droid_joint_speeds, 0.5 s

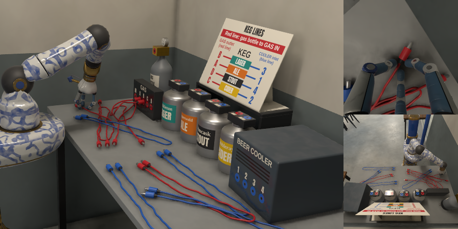R joints 1 61 58 98 132 -44 -129, 417 368 778, -11 28 -96, 93 36 0, 21, tips 0 -19 147, 16 10 146, -15 9 146. Torso joints 467. Base. Camera -203 -1610 1478, 46 82 -33, 88 -47 6

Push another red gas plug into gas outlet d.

[-0.03, -0.02, -0.06, -0.01, 0.05, 0.04, -0.04, 0.83, 0.000, 0.000, 0.000, -0.002, -0.001, 0.000, -0.004, 0.001, 0.002, -0.003, 0.000, 0.000, 0.000]
